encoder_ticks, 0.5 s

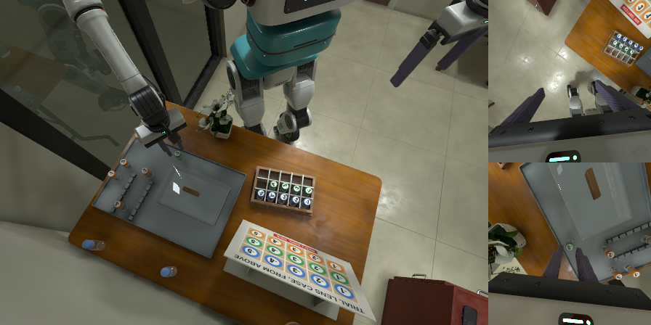R joints 33 112 -67 122 -89 53 2, 243 -496 93, 0 1 -100, 21 -98 -1, 32. L joints 106 32 -74 97 -72 112 -109, 420 133 379, 0 0 -100, 0 -100 0, 128. Torso joints 366. Base. Camera 652 -419 852, -34 15 -93, 38 93 1
2424,3326,1288,3434,1036,2656,2065,32,3254,2410,1206,3156,1227,3319,808,128,366,0,0,2048

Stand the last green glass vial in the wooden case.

2408,3299,1276,3421,1004,2638,2087,32,3254,2410,1206,3156,1227,3320,808,128,366,0,0,2048
